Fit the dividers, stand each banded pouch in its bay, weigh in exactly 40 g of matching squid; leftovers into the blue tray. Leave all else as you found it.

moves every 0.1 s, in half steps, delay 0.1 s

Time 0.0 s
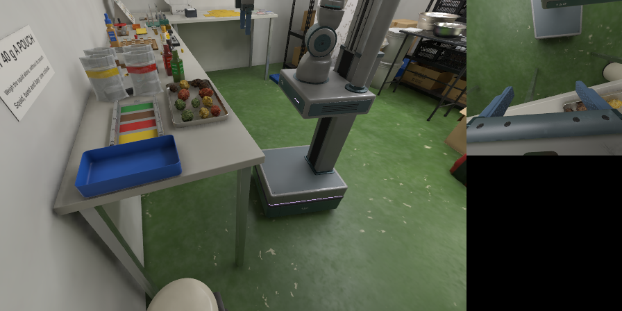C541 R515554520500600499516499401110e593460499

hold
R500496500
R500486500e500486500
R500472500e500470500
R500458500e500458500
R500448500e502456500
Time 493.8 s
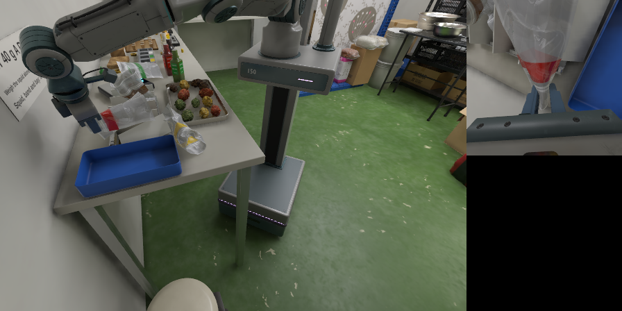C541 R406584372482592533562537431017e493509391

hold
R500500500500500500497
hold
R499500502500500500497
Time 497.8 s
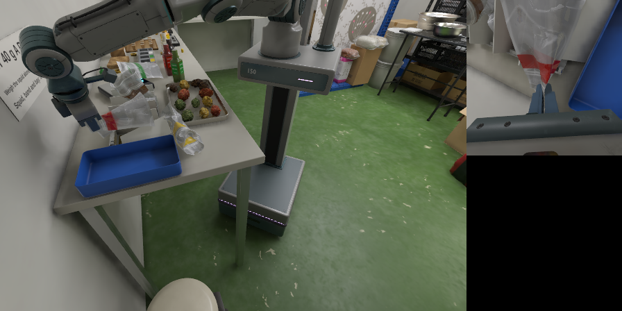C541 R406584372482592533562537431003e493509391

hold
hold
hold
hold
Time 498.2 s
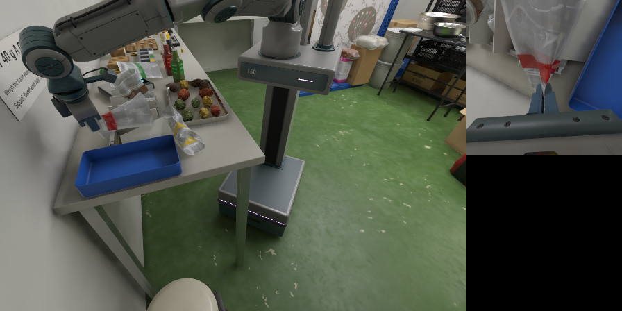C541 R406584372482592533562537431003e493509391

hold
hold
hold
hold
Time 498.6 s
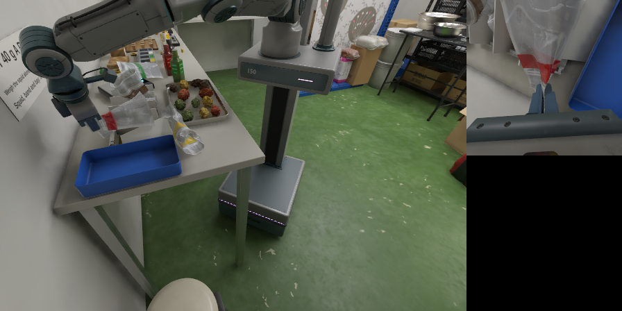C541 R406584372482592533562537431003e493509391

hold
hold
hold
hold
hold
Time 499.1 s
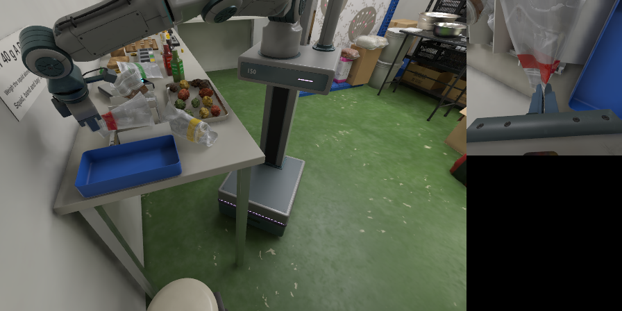C541 R406584372482592533562537431003e493509391

hold
hold
hold
hold
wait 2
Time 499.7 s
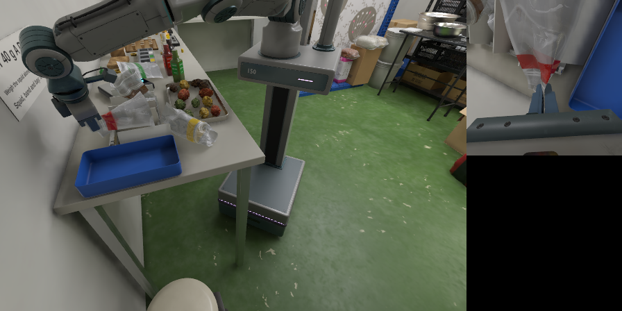C541 R406584372482592533562537431003e493509391

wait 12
R504478500
R508456496
R514442492
R514446492
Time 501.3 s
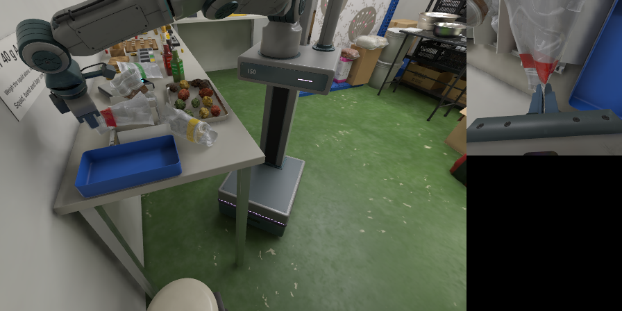C541 R406580372482592533562537431003e494506391

R514444492
R513444494
R517444495
R521446495499500502500
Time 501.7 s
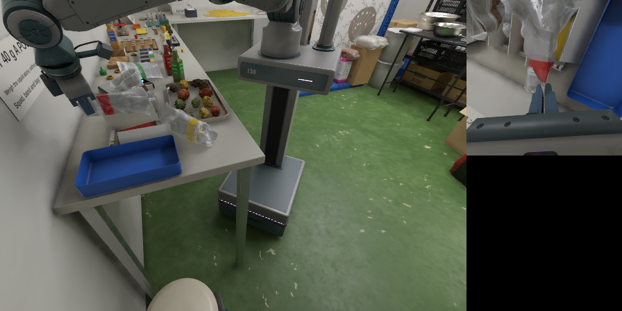C541 R409569370481593533562537431003e497499390

R536452494490502509500
R551458495479504518500e596418482
R565464498473504522500e617408488
R568468500469504525500e620410499
